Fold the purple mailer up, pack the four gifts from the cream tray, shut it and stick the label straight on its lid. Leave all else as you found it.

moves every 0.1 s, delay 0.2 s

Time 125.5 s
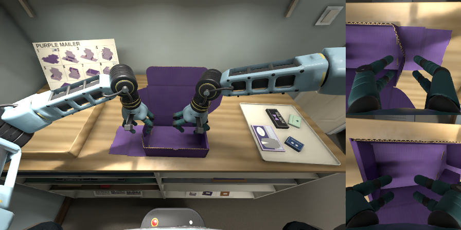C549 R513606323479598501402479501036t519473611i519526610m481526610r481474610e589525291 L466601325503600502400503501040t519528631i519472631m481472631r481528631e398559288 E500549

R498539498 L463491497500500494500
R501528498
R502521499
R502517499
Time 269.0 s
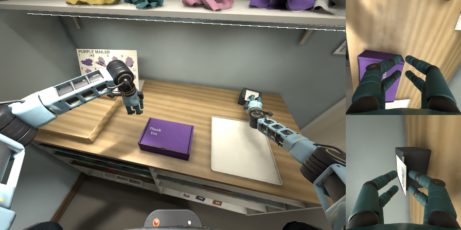C549 R623632396537525589489597477021t518481631i519519631m481519631r481481631e603585277 L458608355500597522500478597007t519511631i519488631m481488631r481512631e401560291 E500549

Rt500505500i500495500m500495500r500506500
hold
Rt500505500i500495500m500495500r500506500
Rt500505500i500495500m500495500r500506500
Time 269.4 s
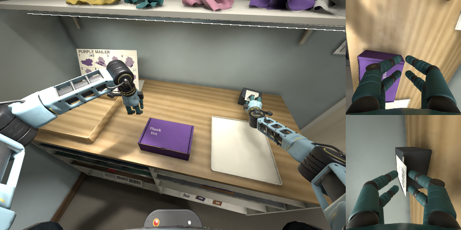C549 R623633396538526589489597477015t518485631i519516631m481516631r481485631e602585277 L458608355500597522500478597007t519511631i519488631m481488631r481512631e401560291 E500549

Rt500505500i500495500m500495500r500506500
Rt500505500i500495500m500495500r500506500
Rt500505500i500495500m500495500r500506500
Rt500505500i500495500m500495500
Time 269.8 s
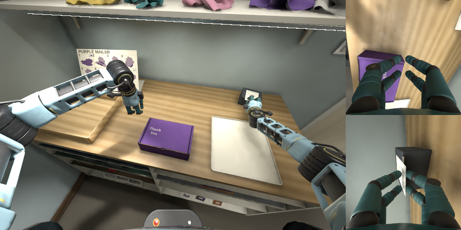C549 R623633396538526589489597477005t518490631i519511631m481511631r481490631e602585277 L458608355500597522500478597007t519511631i519488631m481488631r481512631e401560291 E500549

Rt500504500i500495500m500495500
Rt500505497i500491496m500492496r500509495
Rt500510494i500483491m500483491r500518490
Rt500515491i500477486m500478486r500524485
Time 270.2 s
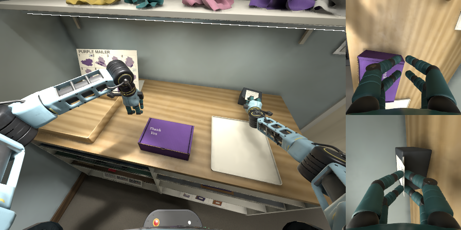C549 R623633396538526589489597477000t518494632i519507632m481507632r481494632e602586277 L458608355500597522500478597007t519511631i519488631m481488631r481512631e401560291 E500549

Rt500514492i500479487
Ri500479487
hold
R499495498
R499487498
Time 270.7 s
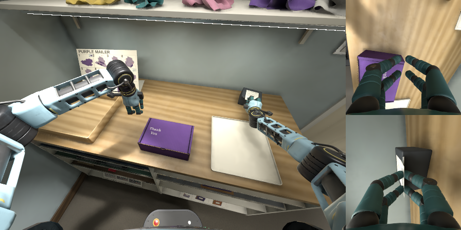C549 R623633396538525589489597477000t518495630i519506631m481506630r481495631e602585277 L458608355500597522500478597007t519511631i519488631m481488631r481512631e401560290 E500549

R499475497
R498461495
R493452492
R484450488
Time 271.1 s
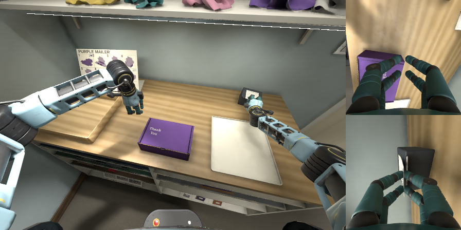C549 R623629396538526589489597477000t518495630i519506631m481506630r481495631e604584276 L458608354500597522500478597007t519511631i519488631m481488631r481512631e401560290 E500549

R472457484499498500500
R459471481498496501500
R450483478498494501500
R445492477498493500500
